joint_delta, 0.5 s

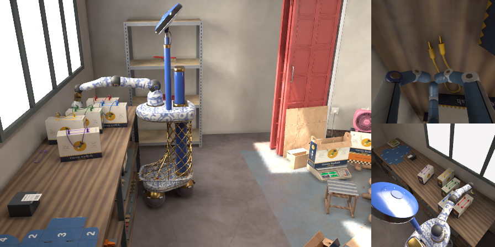R joints -19 73 -37 41 47 65 -151, 743 118 58, 18 14 -98, -79 61 -6, 8, tips 0 -13 132, 9 6 132, -10 7 132. Torso joints 572. Base. Camera -55 2855 1039, -5 -93 -36, -100 6 -1

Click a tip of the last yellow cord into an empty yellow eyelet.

R483506499512514544386513t500494501i506504501m494504501 B500500500
